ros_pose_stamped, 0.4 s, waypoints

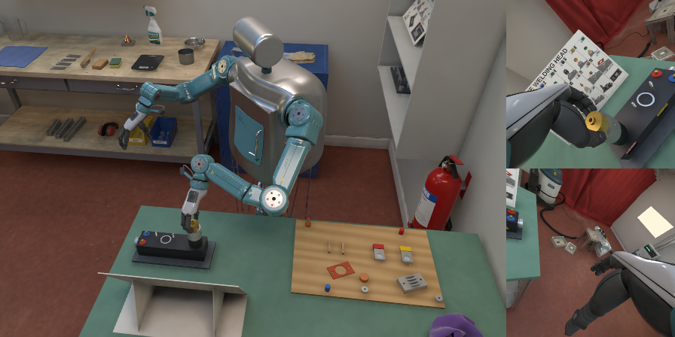R 472 -314 249, 0 0 -100, 100 0 0, 96, tips 15 -12 123, 21 106 124, 4 106 125. L 476 173 179, 0 1 -100, -79 -62 -1, 41, tips 15 -19 125, 24 -75 126, 7 -75 126. Base. Camera 866 1157 1283, -43 -64 -64, -83 56 -1
right_pose: {position: {x: 0.4716, y: -0.3145, z: 0.2494}, orientation: {x: 0.707, y: 0.707, z: 0.000, w: 0.001}}
right_gripper: {position: 0.0960}
right_thumb: {thumb_x: 0.0150, thumb_y: -0.0120, thumb_z: 0.1231}
right_index: {index_x: 0.0212, index_y: 0.1056, index_z: 0.1243}
right_middle: {middle_x: 0.0040, middle_y: 0.1063, middle_z: 0.1253}
left_pose: {position: {x: 0.4762, y: 0.1733, z: 0.1793}, orientation: {x: -0.899, y: 0.438, z: 0.000, w: 0.004}}
left_gripper: {position: 0.0409}
left_thumb: {thumb_x: 0.0154, thumb_y: -0.0187, thumb_z: 0.1246}
left_index: {index_x: 0.0238, index_y: -0.0746, index_z: 0.1256}
left_middle: {middle_x: 0.0065, middle_y: -0.0746, middle_z: 0.1257}
base: {forward: 0.0000, left: 0.0000, turn_left: 0.000}

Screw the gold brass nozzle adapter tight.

right_pose: {position: {x: 0.4717, y: -0.3148, z: 0.2492}, orientation: {x: 0.707, y: 0.707, z: 0.000, w: 0.000}}
left_pose: {position: {x: 0.4762, y: 0.1730, z: 0.1787}, orientation: {x: -0.856, y: 0.516, z: 0.002, w: 0.003}}
left_gripper: {position: 0.0192}
left_thumb: {thumb_x: 0.0154, thumb_y: -0.0247, thumb_z: 0.1246}
left_index: {index_x: 0.0238, index_y: -0.0677, index_z: 0.1256}
left_middle: {middle_x: 0.0065, middle_y: -0.0676, middle_z: 0.1257}
